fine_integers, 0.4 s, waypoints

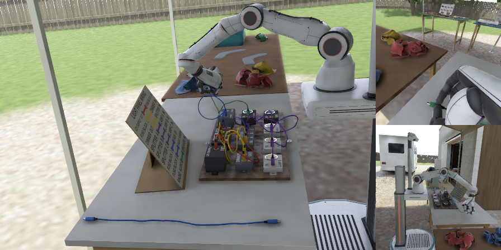R 641 -409 49, 19 -43 -88, -96 -26 -8, 0, tips 25 51 155, 26 78 157, 10 64 89, -14 61 80, -31 60 72. Base. Camera 337 1661 687, 20 -91 -36, -98 -17 -11
64086,-40863,4875,22382,-17492,6287,0,2452,5140,15466,2610,7768,15665,961,6394,8853,-1413,6092,7964,-3137,5982,7202,0,0,0

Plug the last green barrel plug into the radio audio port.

65253,-36218,10669,21769,-21232,6889,31,2552,5943,15062,2710,7069,15264,963,6397,8844,-1431,6125,7948,-3086,5981,7189,1,24,0
